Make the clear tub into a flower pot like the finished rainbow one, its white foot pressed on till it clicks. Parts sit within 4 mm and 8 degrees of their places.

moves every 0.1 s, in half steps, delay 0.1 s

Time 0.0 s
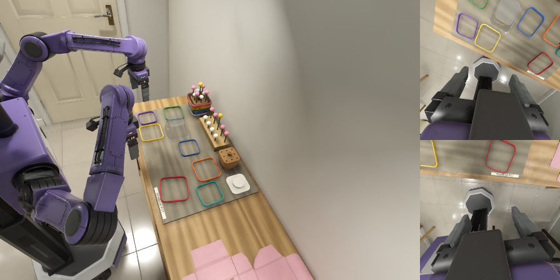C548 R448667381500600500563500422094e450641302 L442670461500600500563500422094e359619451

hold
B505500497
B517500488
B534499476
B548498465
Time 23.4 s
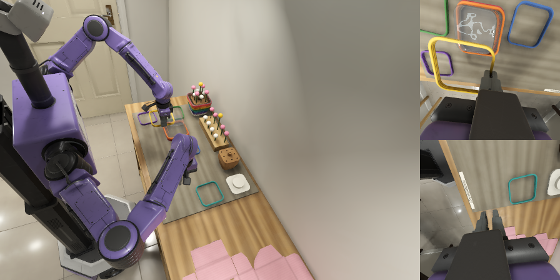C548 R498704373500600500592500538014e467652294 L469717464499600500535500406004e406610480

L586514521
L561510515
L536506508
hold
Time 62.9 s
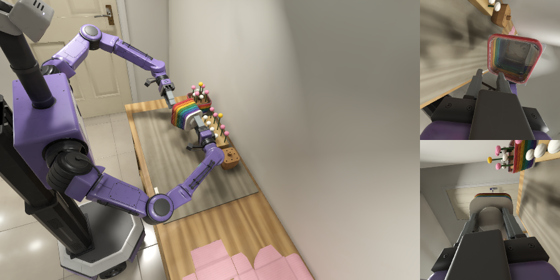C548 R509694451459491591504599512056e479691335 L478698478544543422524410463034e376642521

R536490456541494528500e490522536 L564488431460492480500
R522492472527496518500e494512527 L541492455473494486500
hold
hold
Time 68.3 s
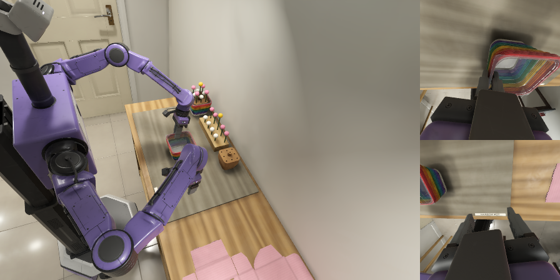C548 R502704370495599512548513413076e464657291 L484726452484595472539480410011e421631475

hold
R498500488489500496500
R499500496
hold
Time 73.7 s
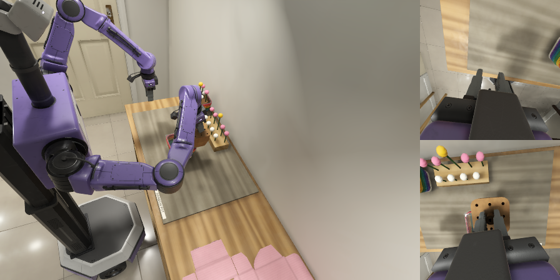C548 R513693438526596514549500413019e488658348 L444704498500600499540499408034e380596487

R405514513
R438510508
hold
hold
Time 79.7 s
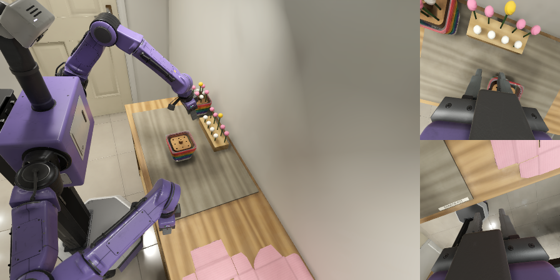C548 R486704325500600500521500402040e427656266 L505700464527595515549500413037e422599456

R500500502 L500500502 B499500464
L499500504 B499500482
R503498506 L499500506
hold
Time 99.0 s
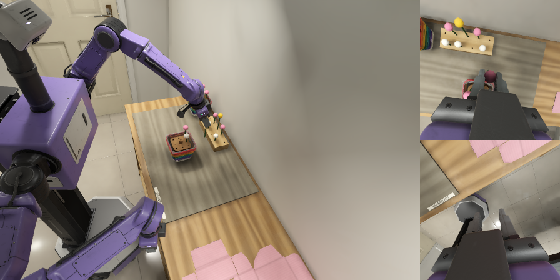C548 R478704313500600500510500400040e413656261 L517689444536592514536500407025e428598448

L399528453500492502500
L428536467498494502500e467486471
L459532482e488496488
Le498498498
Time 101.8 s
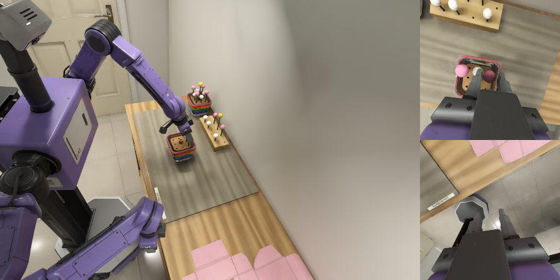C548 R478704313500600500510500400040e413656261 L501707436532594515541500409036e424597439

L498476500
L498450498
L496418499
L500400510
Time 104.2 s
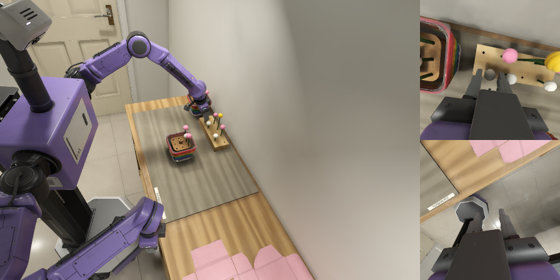C548 R478704313500600500510500400040e413656261 L521727495528595513541500409036e441621480

hold
hold
hold
L500500500500500500486
hold
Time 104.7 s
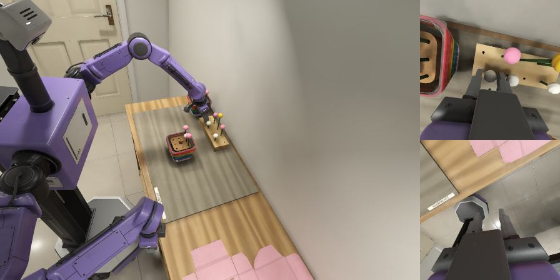C548 R478704313500600500510500400040e413656261 L521729495528595513541500409036e442622480

hold
hold
L500494500
L500474500
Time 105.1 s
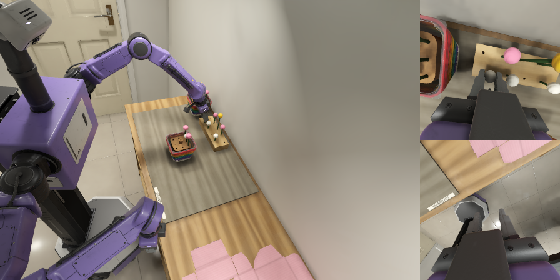C548 R478704313500600500510500400040e413656261 L521729495528595513541500409025e442622480

L500446500e479472507
L500410500e465454510
L491386493
L468382477
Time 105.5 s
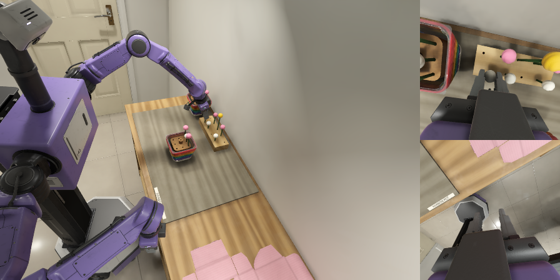C548 R479704313500600500510500400040e413656261 L522723495528595513541500409025e440619481

L440392457
L413412437
L395428424
L383440415
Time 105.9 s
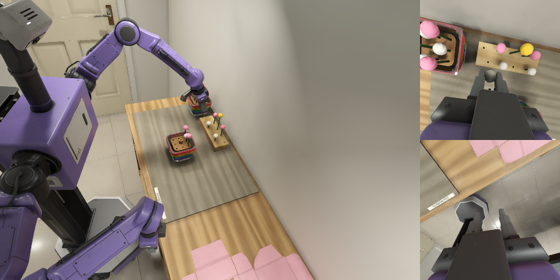C548 R478704313500600500510500400040e413656261 L516706491529595513541500409025e431606479

L378448410
L380454406
L390466396e413442437
L414484380
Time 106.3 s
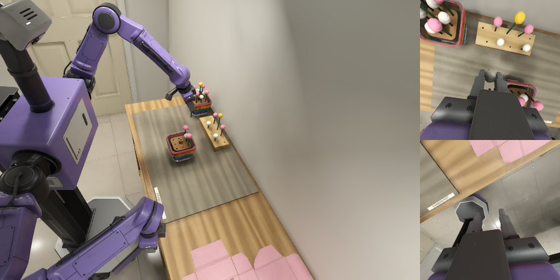C548 R478704313500600500510500400040e413656261 L499698478529595513541500409025e417593470

L443504369
L472524365
L492536374
L500542399
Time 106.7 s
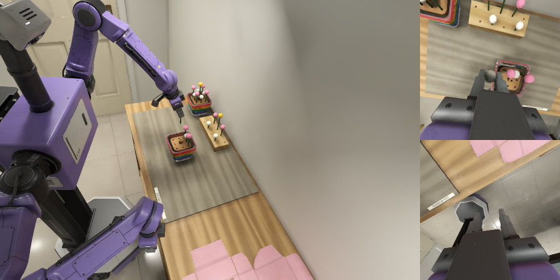C548 R478704313500600500510500400040e413656261 L488696463529595513541500409025e410588458

L503540429
L502528459
hold
hold
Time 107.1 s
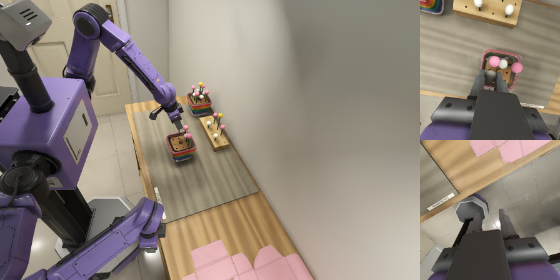C548 R478704312500600500510500400040e413656261 L488702447528595513541501409025e414590449

hold
hold
L500510502
L500520502500500502500
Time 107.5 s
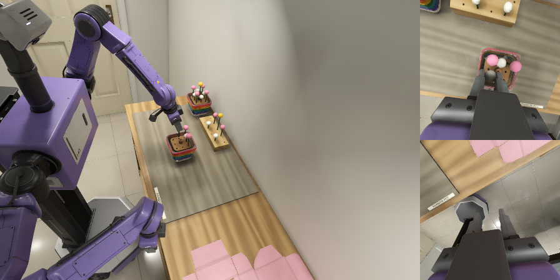C548 R478704313500600500510500400040e413656261 L488703446528595513541500409025e414590448

L500528502
L502534502
L502540500
L500546500
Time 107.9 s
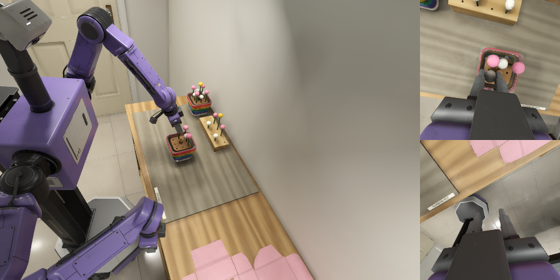C548 R478704313500600500510500400040e413656261 L488706446528595513541500409025e417591447

L500546500
L500540500
L500528500
hold
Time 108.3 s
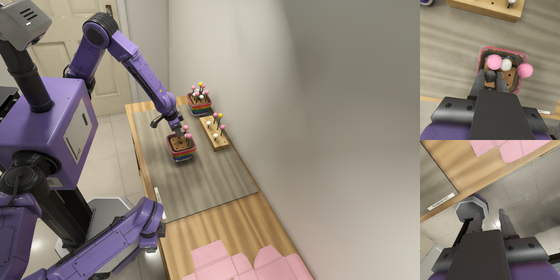C548 R478704313500600500510500400040e413656261 L488713446527595513541501409025e421594445

hold
hold
hold
hold
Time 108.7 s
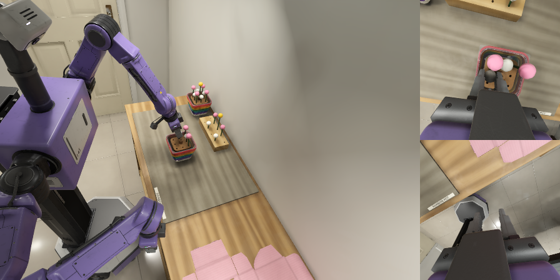C548 R478704313500600500510500400040e413656261 L488714446528595513541501409025e422595444

L500500500500500500511
hold
L498496500
L498476500
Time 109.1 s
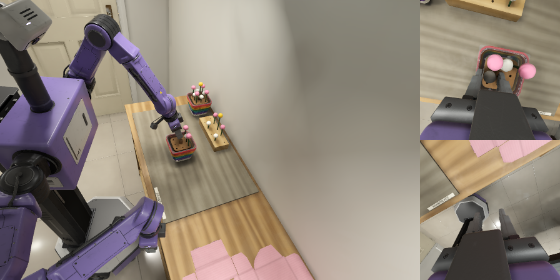C548 R478704313500600500510500400040e413656261 L488714446528595513541501409036e422595444

L498452500
L504418501e451468536
L517394505
L549390516
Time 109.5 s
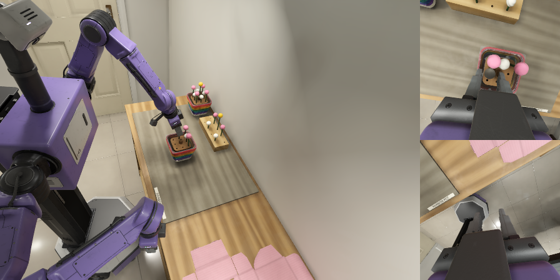C548 R478704312500600500510500400040e413656261 L488707446528595513541501409036e419593446

L583404527
L615448536
L632494542500500500500
L636536543
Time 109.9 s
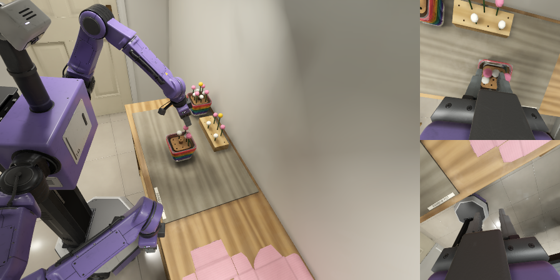C548 R478704313500600500510500400040e413656261 L497694449528595513541500409036e417591453

L634564543
L630582542
L626590541
L611596537e595614521
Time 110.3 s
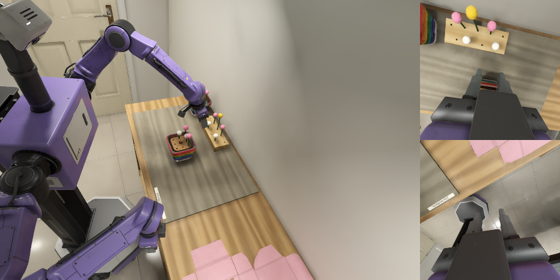C548 R478704313500600500510500400040e413656261 L520702456527595513541501409036e433602457

L594600532
L569602524
L547600515
L527590506
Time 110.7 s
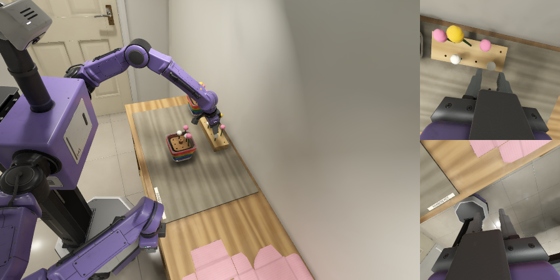C548 R479704313500600500510500400040e413656261 L533717460527595513541501409036e446619459

L514578502
L506554499
L502532500
hold
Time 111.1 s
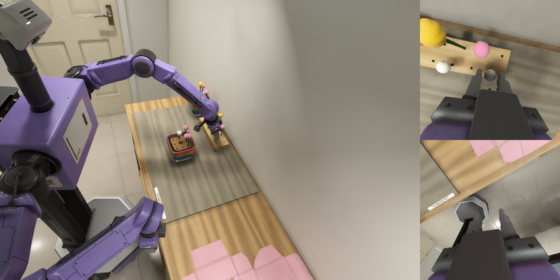C548 R478704313500600500510500400040e413656261 L536728461527595513541501409036e451629459

L500504500500500498500
hold
hold
hold
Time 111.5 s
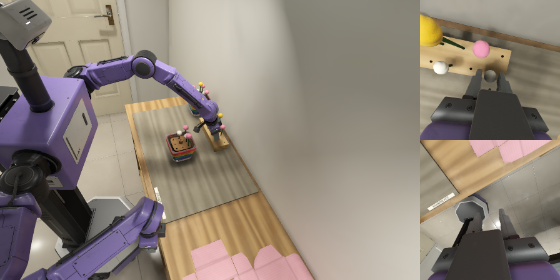C548 R478704313500600500510500400040e413656261 L536729461528595513541500409036e451630459

L500500500500500500486
hold
hold
hold
L500496500
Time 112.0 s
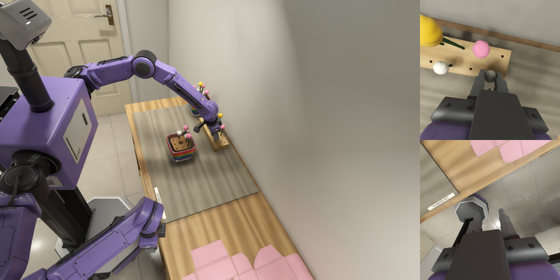C548 R478704313500600500510500400040e413656261 L536729461528595513541500409025e451630459

L500478500
L500454500
L500422500
L495398497
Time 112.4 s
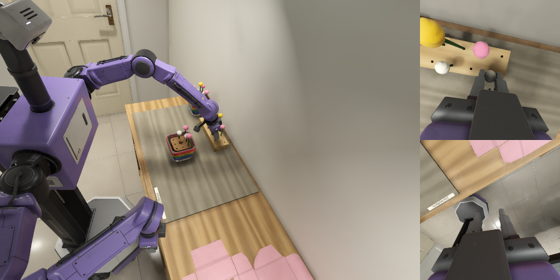C548 R479704313500600500510500400040e413656261 L536727461528595513541500409025e451628459

L482386478
L464390455
L444408426
L428428406e440418457
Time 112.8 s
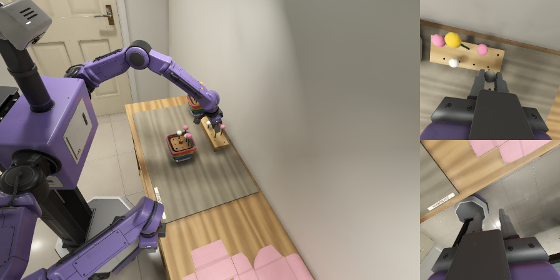C548 R478704313500600500510500400040e413656261 L535711459529595513541500409025e446618458

L416442394
L411452389
L409454385
L407458387
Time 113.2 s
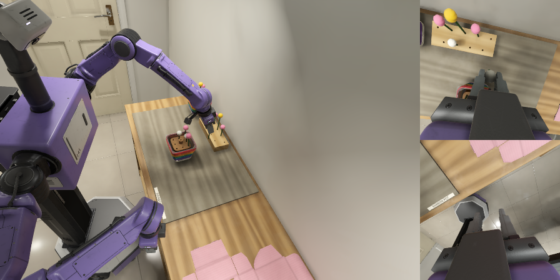C548 R478704312500600500510500400040e413656261 L524701445529595513541500409025e437606451

L397468403
L389484427
L388510471
L396530508
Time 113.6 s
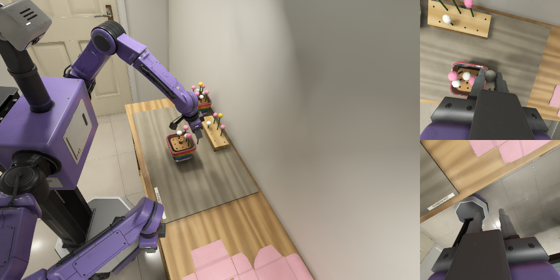C548 R478704312500600500510500400040e413656261 L509696429529595513541500409025e426598442

L420544531
L444544531
L467534521
hold
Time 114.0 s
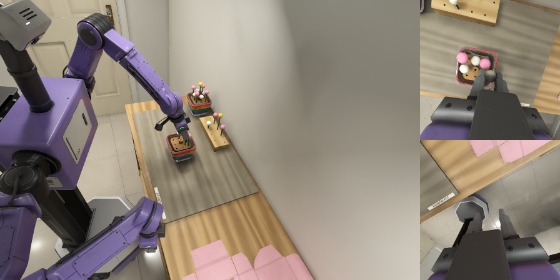C548 R478704313500600500510500400040e413656261 L496700431529595513541500409025e419593441

hold
hold
hold
hold
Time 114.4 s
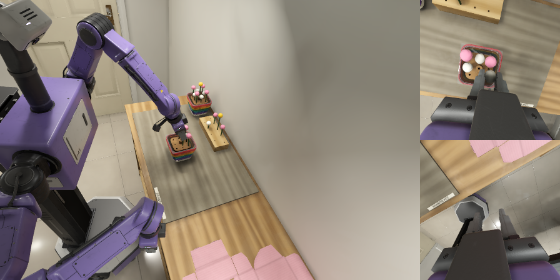C548 R478704312500600500510500400040e413656261 L494703433528595513541500409025e419593441

L500510500
L500518500
L500528500
L500532502
L500540502
